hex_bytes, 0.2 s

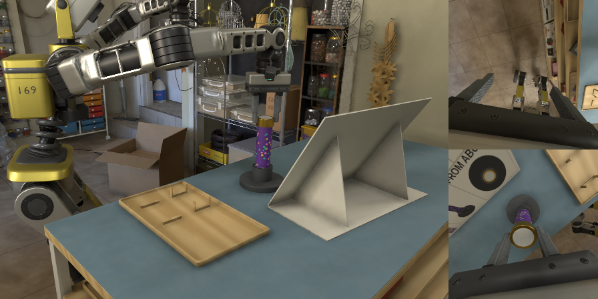R 117 243 997, 0 100 1, -98 0 -18, 48. L -160 128 1402, 0 100 0, 31 0 -95, 110. Base. Camera 441, 1 32 95, 100 -2 0

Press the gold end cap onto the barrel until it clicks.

7FF8008007FA818801668800800800800800800000800800800
